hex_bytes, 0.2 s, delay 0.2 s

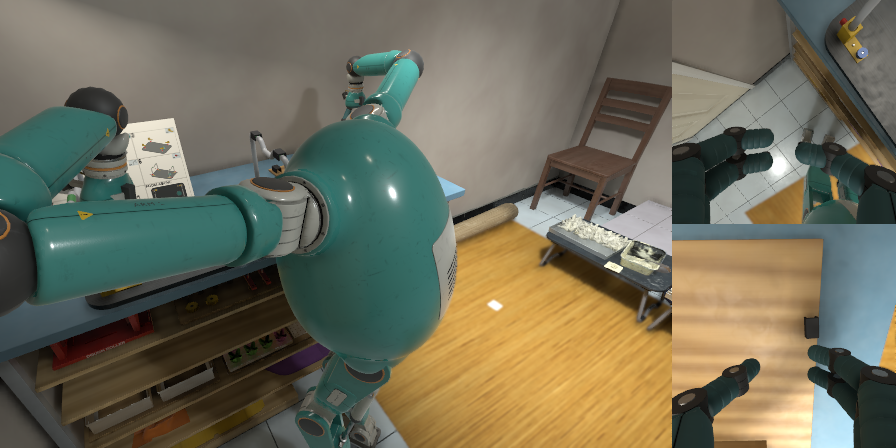R 73 457 1434, 0 100 1, 80 -1 60, 45, tips 0 -32 146, 12 31 147, -12 30 146. L -380 368 495, -18 98 -6, 16 9 98, 18, tips 0 18 129, 12 -17 131, -12 -17 131. Base. Camera 1466, -1 54 84, 100 1 0

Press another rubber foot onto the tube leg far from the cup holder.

8218E999C81A8017EDA46800800800800800800800800800800800800800800800DBE800800800800800800800800800800800800
